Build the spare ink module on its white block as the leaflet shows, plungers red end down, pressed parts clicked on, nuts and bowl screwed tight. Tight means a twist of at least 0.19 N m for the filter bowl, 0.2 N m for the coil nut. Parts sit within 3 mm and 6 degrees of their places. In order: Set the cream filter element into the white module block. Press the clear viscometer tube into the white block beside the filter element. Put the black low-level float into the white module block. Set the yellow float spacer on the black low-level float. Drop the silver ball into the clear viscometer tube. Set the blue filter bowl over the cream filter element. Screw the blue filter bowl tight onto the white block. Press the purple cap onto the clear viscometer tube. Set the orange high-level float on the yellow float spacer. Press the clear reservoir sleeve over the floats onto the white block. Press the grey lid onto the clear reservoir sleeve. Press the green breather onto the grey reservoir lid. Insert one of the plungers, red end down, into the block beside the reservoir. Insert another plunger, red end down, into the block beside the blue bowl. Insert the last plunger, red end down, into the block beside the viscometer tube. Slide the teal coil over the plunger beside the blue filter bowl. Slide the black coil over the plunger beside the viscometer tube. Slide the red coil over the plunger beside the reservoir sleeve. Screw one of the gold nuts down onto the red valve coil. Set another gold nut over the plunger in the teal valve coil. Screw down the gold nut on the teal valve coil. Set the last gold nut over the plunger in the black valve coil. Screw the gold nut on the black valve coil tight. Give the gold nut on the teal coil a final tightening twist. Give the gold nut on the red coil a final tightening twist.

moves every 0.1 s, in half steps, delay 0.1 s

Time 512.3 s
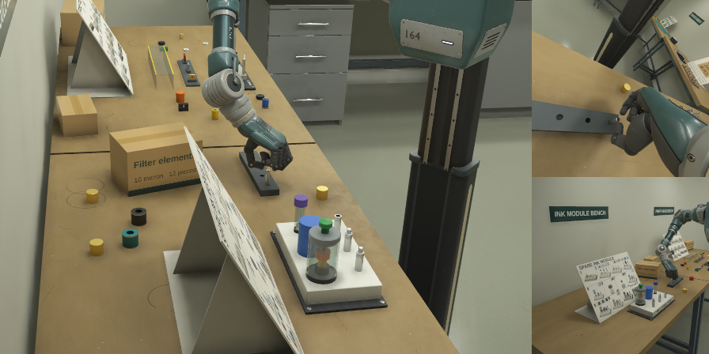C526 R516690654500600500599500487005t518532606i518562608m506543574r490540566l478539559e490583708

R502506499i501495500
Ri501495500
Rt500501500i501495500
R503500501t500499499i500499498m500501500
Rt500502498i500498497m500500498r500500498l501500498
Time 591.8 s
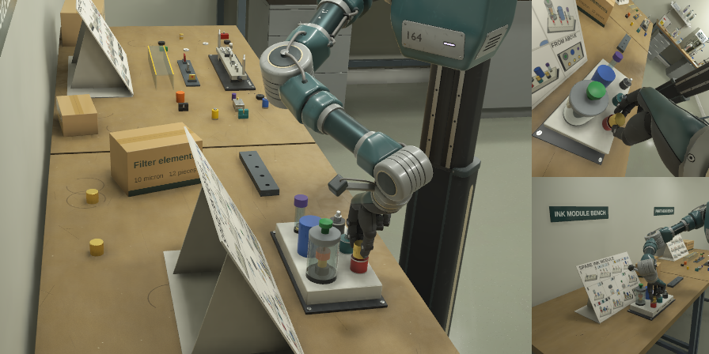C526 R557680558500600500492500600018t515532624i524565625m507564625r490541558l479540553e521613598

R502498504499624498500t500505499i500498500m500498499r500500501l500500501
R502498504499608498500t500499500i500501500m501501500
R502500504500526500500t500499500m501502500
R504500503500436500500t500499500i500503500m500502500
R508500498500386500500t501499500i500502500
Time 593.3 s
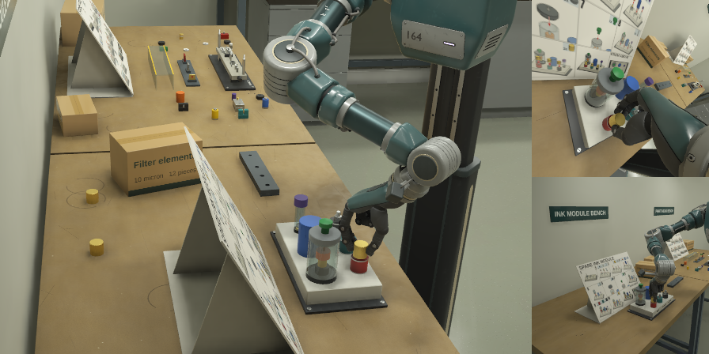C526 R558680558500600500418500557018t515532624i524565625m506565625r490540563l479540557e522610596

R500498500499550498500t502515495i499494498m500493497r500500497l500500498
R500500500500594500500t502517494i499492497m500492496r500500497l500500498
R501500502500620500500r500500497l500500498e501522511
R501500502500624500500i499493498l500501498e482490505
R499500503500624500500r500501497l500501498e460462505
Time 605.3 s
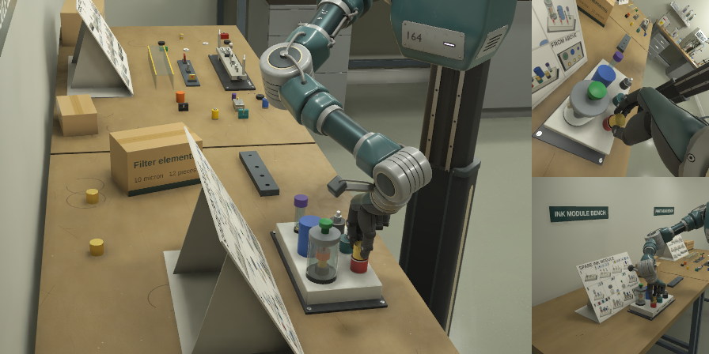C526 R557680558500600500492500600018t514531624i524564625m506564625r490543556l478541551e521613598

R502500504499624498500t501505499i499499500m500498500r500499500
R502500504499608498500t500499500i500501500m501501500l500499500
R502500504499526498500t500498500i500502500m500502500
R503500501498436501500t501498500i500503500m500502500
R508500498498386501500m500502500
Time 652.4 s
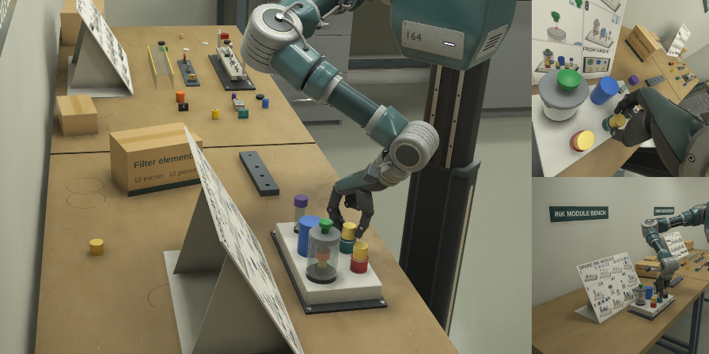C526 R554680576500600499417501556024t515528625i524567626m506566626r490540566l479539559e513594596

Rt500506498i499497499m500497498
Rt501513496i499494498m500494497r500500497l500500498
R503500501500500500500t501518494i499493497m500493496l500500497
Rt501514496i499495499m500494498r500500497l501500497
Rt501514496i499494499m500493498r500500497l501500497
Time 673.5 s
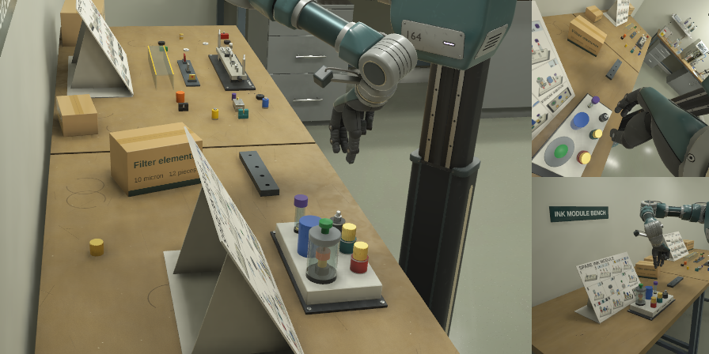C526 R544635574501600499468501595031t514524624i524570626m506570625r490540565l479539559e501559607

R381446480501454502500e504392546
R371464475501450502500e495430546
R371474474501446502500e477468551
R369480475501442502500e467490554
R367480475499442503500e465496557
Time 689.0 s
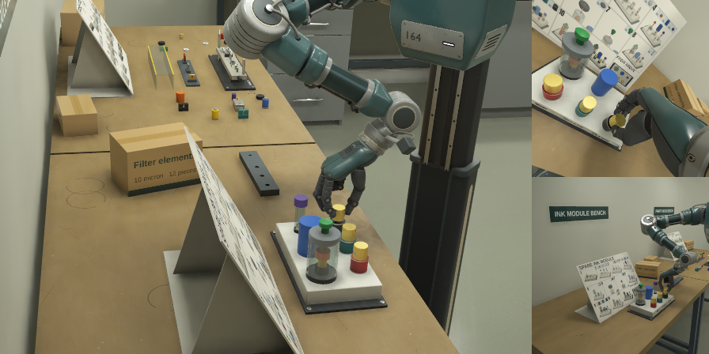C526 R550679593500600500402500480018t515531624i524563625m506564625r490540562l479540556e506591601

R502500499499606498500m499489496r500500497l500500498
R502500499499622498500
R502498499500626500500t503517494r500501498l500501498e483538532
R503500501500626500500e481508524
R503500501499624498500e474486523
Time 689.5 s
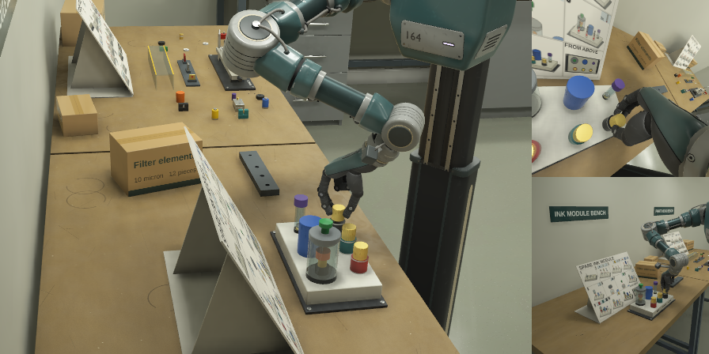C526 R550679593500600499421500561017t514531624i524563625m506564625r491540558l479540553e504602607

R502498499499624498500m500490496r499501499l500501498
R502498499499624498500
R503498501499622498500
R503498501499622498500r500501499
R503500501499622498500
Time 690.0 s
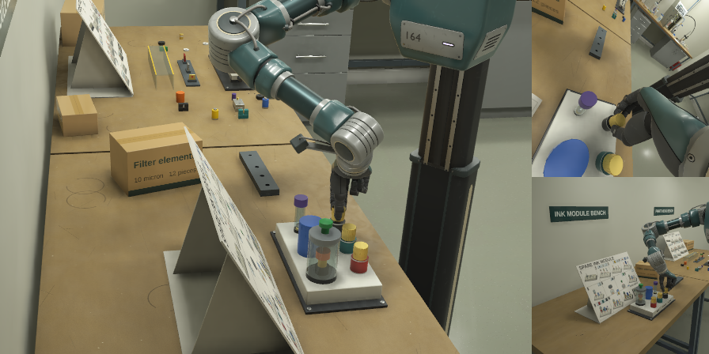C526 R550679593500600500530500596017t516531624i524563625m506563625r490542557l478542551e492604623

R503500501499624498500
R503498501498624501500
R503500501498622501500
R503500501499622498500
R503500501499620498500t500510497i499494498m500495498
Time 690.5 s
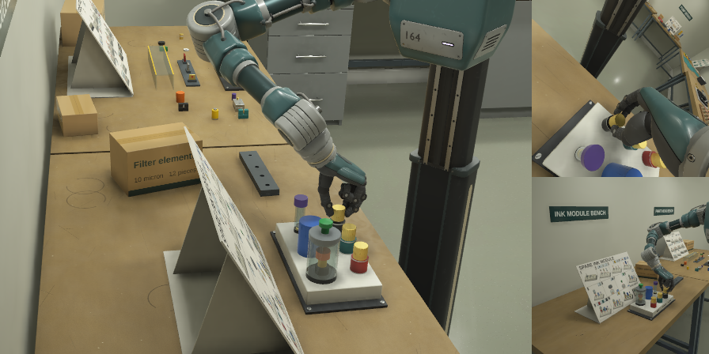C526 R550679593499600500596501528017t516531624i524563625m506563625r490542556l478542551e484606646

R503500501497612499500t500501500i500499500m500499500e495502602
R503498501497592499500t500499500i500501500m500501500e510524592
R502498499500526500500t500499500i500502500m500502500
R502500499501454502500t500499500i500502500m500502500
R503502496501408502500t500498500i500502500
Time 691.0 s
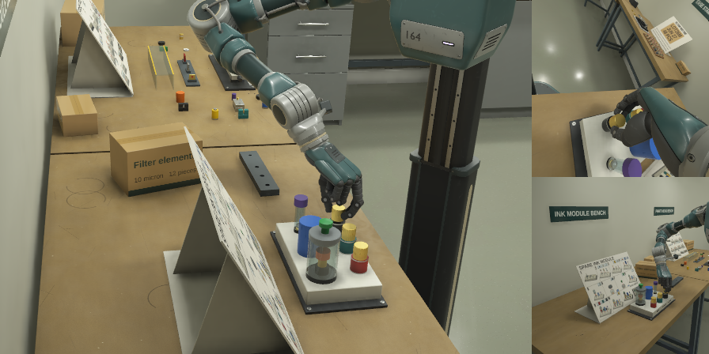C526 R550679593500600499587500451022t515529624i524565625m506566626r490542556l478542551e484609668

R504500498500388500500m500501500
R504498500502380499500
R505498502503376501500
R504498500501374502500r500500501
R504498500501374502500m500501500r500500503l500499503
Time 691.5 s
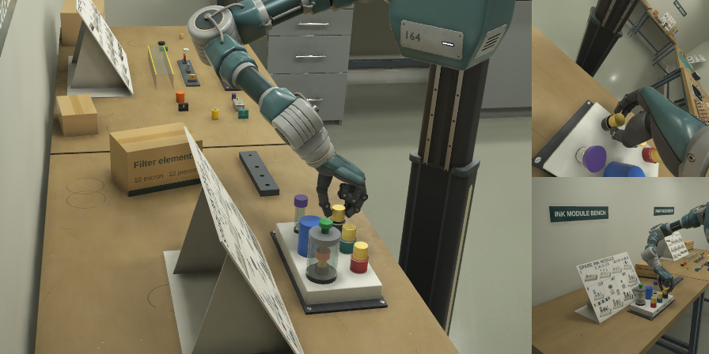C526 R550679593500600499585500553025t515527624i524567625m506567625r490542556l478542551e488609638

R503500501502376504500t500499500r500499504
R503500501502376504500i500501500l501498506
R503500501502376504500r500497504
R504500500499376503500r500498504l500500503e544456411
R504500500499376503500l500500502e542444417
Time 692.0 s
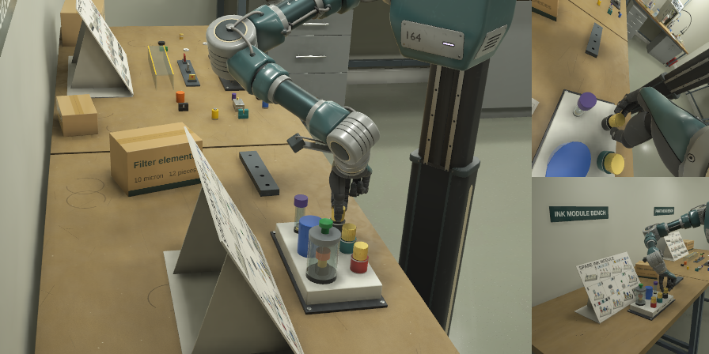C526 R550679592501600499503501600027t515526624i524568625m506568625r490541561l479540556e496607619

R503498501500376504500r500500502l500500502
R504498503502376504500r500500502l501499502
R504498503501376502500e524468465
R503500501501378502500t500504501i500495500m500495500r500501502
R503500501501378502500e510464481
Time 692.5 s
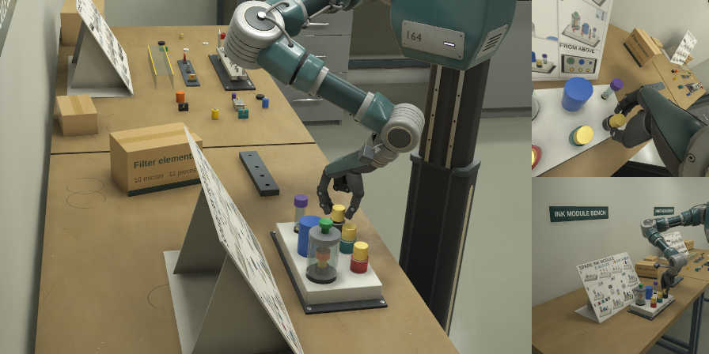C526 R550679593500600499412501547027t515526624i524568625m506568626r490539565l479539559e505595603

R505500502501400502500t500504500i500495500m500495500e496480497
R505498502500446500500i500499500m500498499
R504498500498484501500t500510497i499495498m500495497r500500498l500500499
Rt501516495i498491497m500492496r500500497l500500497
Rt501519493i498490497m500491496r500500497
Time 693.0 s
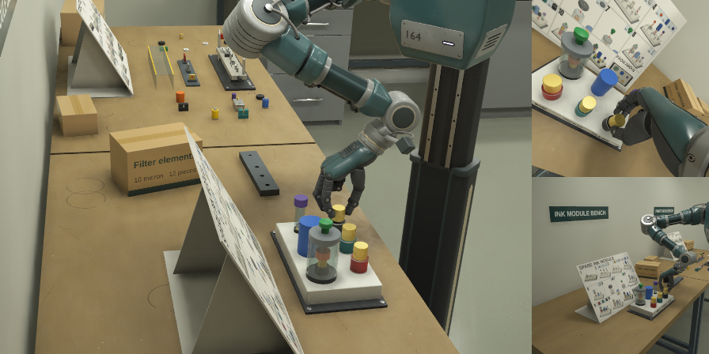C526 R550679593500600500402500480019t515530624i524564625m506564625r490540566l479539559e506591601

Rm500490496r500500497l501500497
R504498498500506500500t502518494r500500497l501501498
R502500499500544500500i499490497r500500497l501501498
R501500497499590498500r500500497l500500498
R502498499499618498500
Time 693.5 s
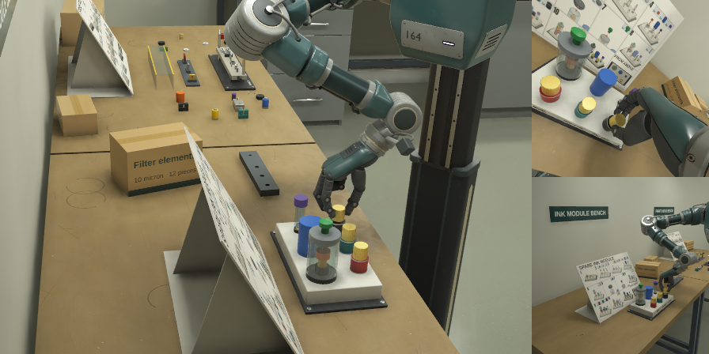C526 R550679593500600499400500491017t514531624i524563625m506564625r490540561l479540555e506593601

R502500499499624498500r500501497l500500498
R502500499502626499500e483524527
R502498499502624499500e479486516
R502498499499624498500r499501499l500501499
R503498501499624498500
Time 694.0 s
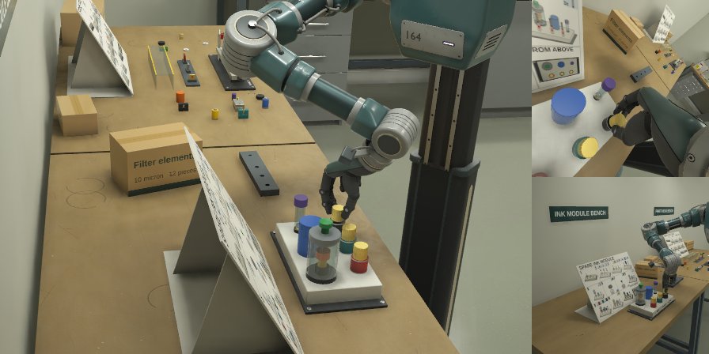C526 R550680593500600500445500583017t514531624i524563625m506564625r491541558l479540552e502601608

R501500502499624498500
R503500501499624498500t503515496m500491497r500501499l500501499
R503500501499624498500t502511497i498493498m500493498
R503500501499622498500t502512497r500501499
R501500502500622500500r500501499
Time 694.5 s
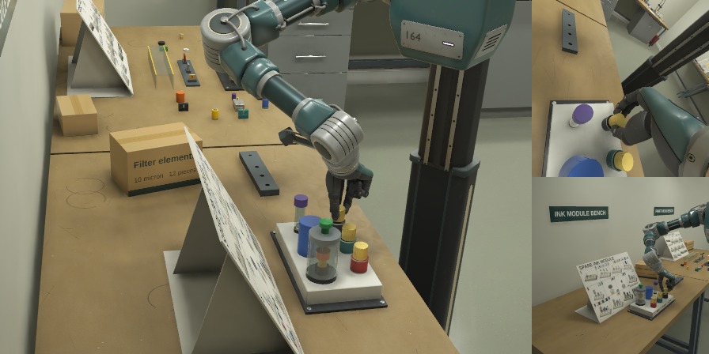C526 R550680593500600500550500587018t516531624i524563625m506564625r490542556l478541551e491605626

R503500501498622501500
R503500501498624501500t502514496
R503500501497622499500t501512497i499494498
R503500501499616498500t500505499i499498499m500498499
R503500501499608498500t500499500i500501500m500501500e503514600
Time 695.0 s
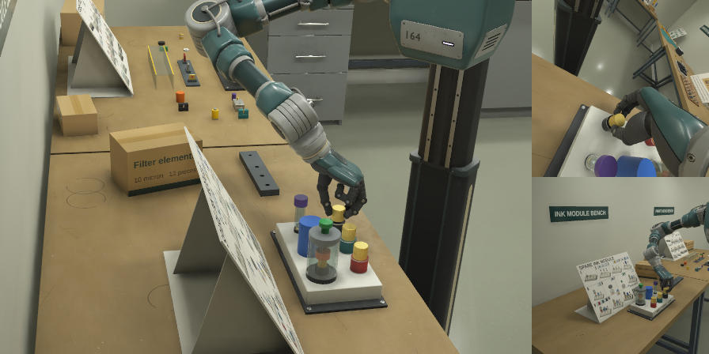C526 R550680593499600500599501485018t515530624i524563625m506564625r490543556l478542551e483606660

Rt500499500i500501500m500501500e511524567
R503500501500486500500t500498500i500502500m500502500
R504500498501428502500t501498500i500502500m500502500
R503500496500398500500t501497500i500503500m500502500
R504500498500384500500
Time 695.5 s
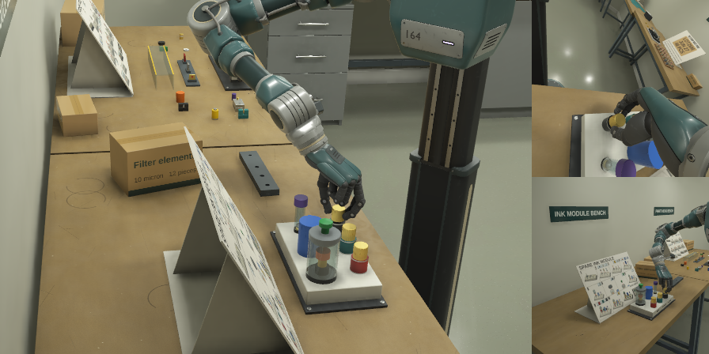C526 R550680593499600500596501472023t515528624i524566625m506567626r490543556l478542551e484609662

R504498500500376500500t500499500i500501500r500499502l500499501
R505498502501374502500
R504498500501374502500r500498506l501498505
R504498500502376504500r500499504l501498505
R503500501502376504500t499500500l500499503
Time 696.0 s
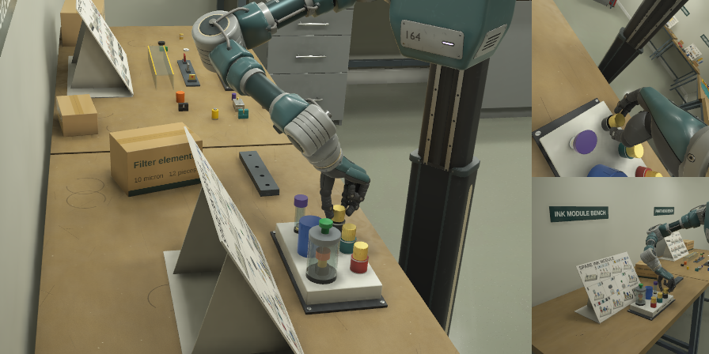C526 R550680593501600499571501570027t516526624i524568625m506568626r490541558l478540553e489610635

R503500501502376504500r500500502l500500502
R504498500502376504500r500500502e542468412
R504498500499376503500l501499502e542446412
R503500501499376503500r500500502l501500502
R503500501501376502500r500500502
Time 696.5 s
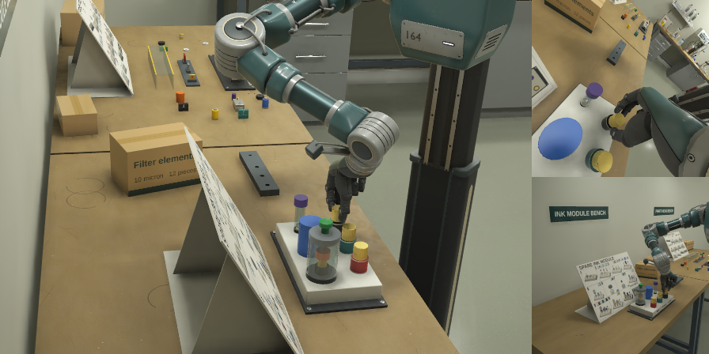C526 R550680592501600499470501595027t515526624i524568625m506568626r490541563l478539557e500603612

R504500503502376504500r500500502l500500501
R503498501499376503500t500503500i500498500m500497499r500499502l500500501e522464465
R504498500499378503500t500505500i500495500m500494499
R504500503501384502500t500505500r500500501e503470489
R504498503501422502500t500505500i499495500m500501500e493488504
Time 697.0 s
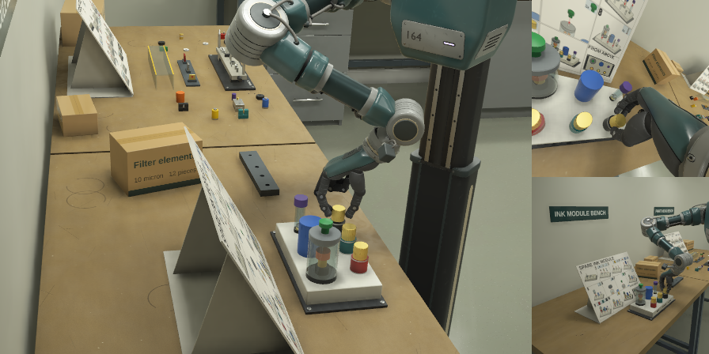C526 R550680593500600499401500516023t515528624i524566625m506566625r490540566l479539559e506593601

R503498501500468500500t500503499i499499500m500498499
R504500498500494500500t501510497i499495498m500495498r500500498l500501498
Rt501514495i499493497m500492497r500500497l501500497
R504500498500506500500l501500497
R504500498498546501500i499493498r500500497l501501498
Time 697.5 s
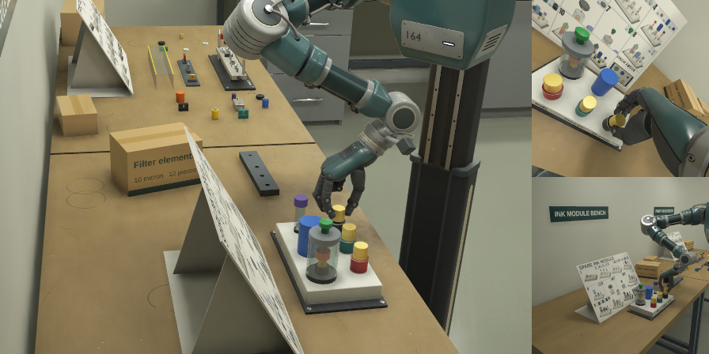C526 R550680593500600500402500480019t516531624i524564625m506565625r490540565l479539558e506591601

R504498498498590501500t501514496m499492498r500500497l500500498
R502498499499618498500t502516495i499492498m499491497l500500498
R502500499501624497500t503518495i499491498m499490497r500500497l500500498
R500500500501626497500t503519494m500489496l500501498e483522527
R503500501500624500500i498491497r500500497l500501498e478490518
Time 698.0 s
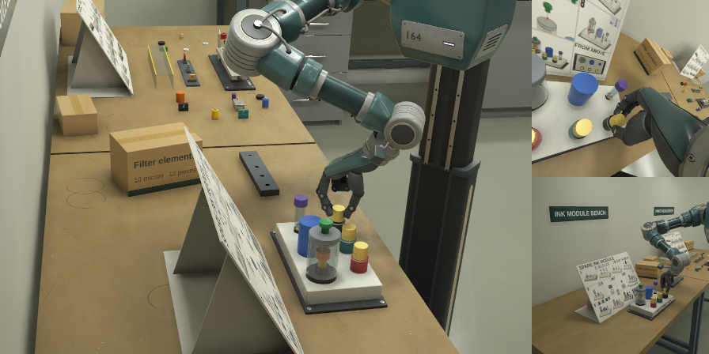C526 R550680593500600499414501552017t514531624i524563625m506565625r490540561l479540554e504602607

R502498499500624500500m500490496r500501497l500501498e470490529
R503500501499624498500
R503500501499624498500
R503498501499622498500t502516495i498491498m500491497r499501499l500501499
R503500501499622498500t502512496i499493498m500493497
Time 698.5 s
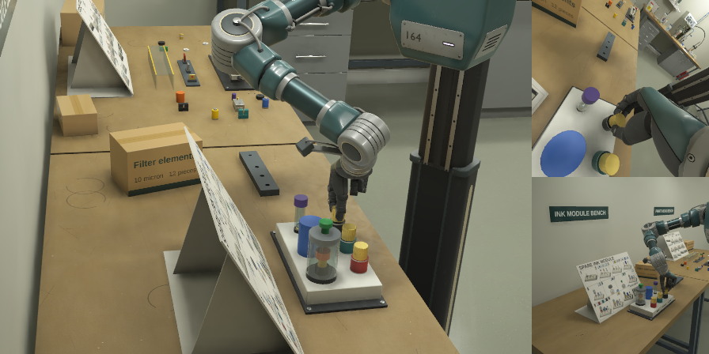C526 R550680593500600500519500598017t515532624i524564625m506564625r491541557l479541552e494604621

R503500501499624498500r499501499
R503500501499624498500t501513496r500502499
R501500502500622500500m500494498
R503500501498622501500
R503500501498622501500t501511497i499495498m500495498
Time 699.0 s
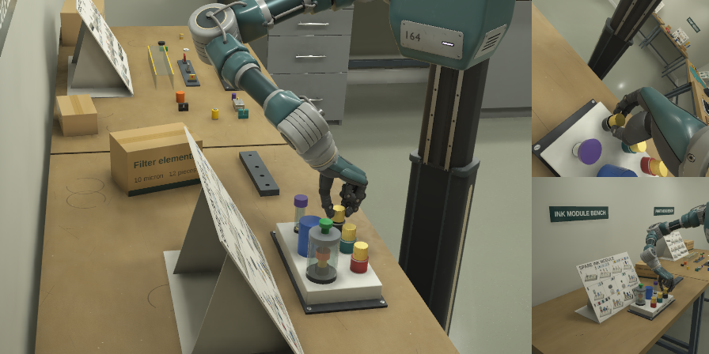C526 R550680593500600500592500538018t515531624i525563625m506564625r490543556l478542551e485607643

R503500501497616499500t501504499i499498499m500498499
R504500500499608498500t500499500i500501500m499500500e505520604
R504498500499562498500i500501500m500501500e511528569
R503500501500488500500t500498500i500502500m500502500
R502500499501428502500t501498500i500502500m500502500
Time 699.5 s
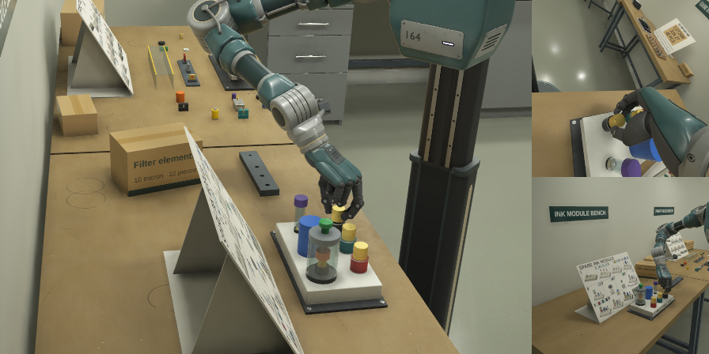C526 R550680593500600500587500450021t514529624i525565625m506565625r490543556l478542551e484610668

R503500496500396500500i500502500m500502499
R504500498500382500500
R504498500500376500500m501500500
R504498500501376502500t500499500m500499500r500499501l500499501
R504498500502376504500m500500501r500498503
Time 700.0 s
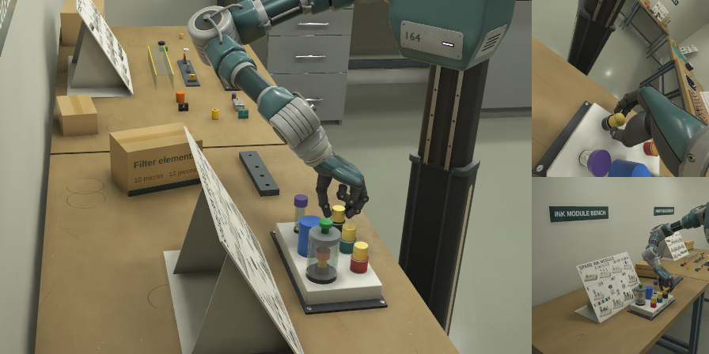C526 R550680593500600498590500543025t515527624i525567625m507568625r490543556l478542551e487610641

R504500500502376504500i499501500r500499503l501498505
R503500501502376504500t500499500r500498506l500499504
R503500501502376504500r500500504l500499503
R504498500502374504500r500500504l500500502e543460407
R504498500501374502500r500500503e542446412
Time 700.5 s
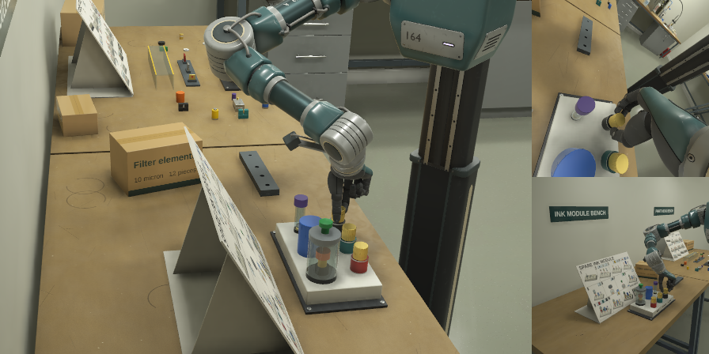C526 R550680592501600499503501600027t515526624i524568625m507568626r490541562l478540555e498606616

R503500501499376503500l501500502
R504500503501378502500r500500502
R504500503501378502500r500500502l500500502
R503498501499378503500t500502500i500499500m500497500l500499502
R503500501499376503500t500505500i500496500m500494499r500499501e518456470
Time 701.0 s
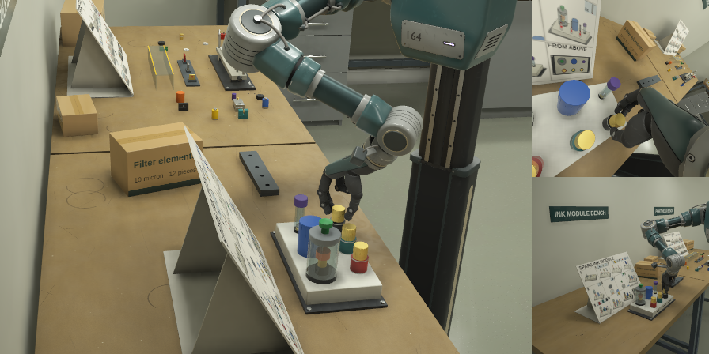C526 R550680593501600499417501556027t515526624i524568625m507568626r490541565l479540558e505597604

R503500501501382502500e502474492
R504498500501422502500t500504500i500496500m500500499e490494507
R504498500500468500500t500499500i500496500m500501500
Rt500503499i500499500m500498499
Rt501511497i499497499m500493498r500500498l501501498
